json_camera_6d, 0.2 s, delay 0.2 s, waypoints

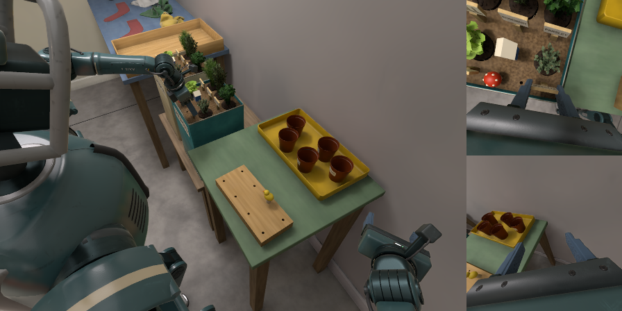R 352 162 589, 48 -24 84, 84 39 -37, 82. L -162 -182 1025, 29 52 80, 47 65 -60, 47. Base. Camera 770, -5 -66 -75
{"right": {"position": [0.352, 0.162, 0.589], "rotation": [0.239, -0.888, -0.393, 0.844, 0.390, -0.369], "gripper": 0.082}, "left": {"position": [-0.162, -0.182, 1.025], "rotation": [0.835, -0.549, 0.049, 0.465, 0.655, -0.595], "gripper": 0.047}, "base": [0.000, 0.000, 0.000]}

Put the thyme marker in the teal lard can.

{"right": {"position": [0.352, 0.161, 0.589], "rotation": [0.242, -0.887, -0.395, 0.840, 0.395, -0.373], "gripper": 0.082}, "left": {"position": [-0.160, -0.169, 1.040], "rotation": [0.840, -0.540, 0.051, 0.459, 0.657, -0.599], "gripper": 0.039}, "base": [0.000, 0.000, 0.000]}
